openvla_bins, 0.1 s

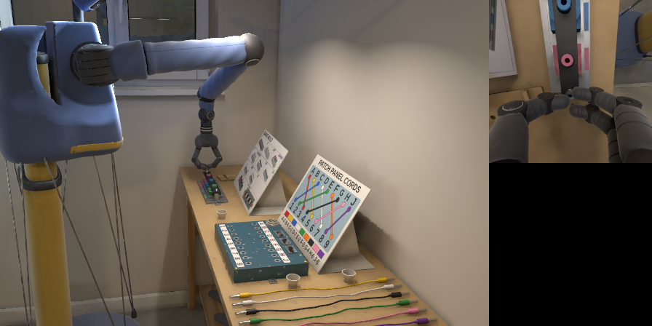R -183 27 2240, -2 96 26, -99 1 -11, 0, tips 0 -13 158, 15 11 160, -15 9 159. Base. Camera 1566, 2 -96 -27

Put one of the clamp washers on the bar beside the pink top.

128 129 129 128 128 128 0 128 128 128 128 128 128 128 128 128 128 128 128
